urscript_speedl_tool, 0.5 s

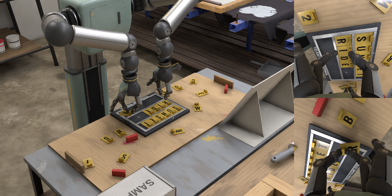R -99 901 1416, -3 100 1, -94 -3 35, 2, tips 0 -10 144, 23 79 144, 0 10 146, -23 88 140. L 48 899 1546, -3 100 5, 50 6 -87, 27, tips 0 23 145, 23 -102 130, 0 -21 147, -23 -100 132. Base. Camera 987, -2 51 86, 100 3 0

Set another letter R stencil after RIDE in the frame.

speedl(in_tool([-0.094, -0.092, 0.032, -0.01, -0.03, 0.83]), a=5) # right
rq_move(255) # right
set_thumb([0.000, 0.000, 0.000]) # right
set_index([0.000, 0.000, 0.000]) # right
set_middle([0.000, 0.000, 0.000]) # right
set_ring([0.000, 0.000, 0.000]) # right
speedl(in_tool([0.257, -0.122, 0.008, 0.00, 0.04, 0.67]), a=5) # left
rq_move(202) # left
set_thumb([0.000, 0.000, 0.000]) # left
set_index([0.000, 0.000, 0.000]) # left
set_middle([0.000, 0.000, 0.000]) # left
set_ring([0.000, 0.000, 0.000]) # left
set_base([0.000, 0.000, 0.000])
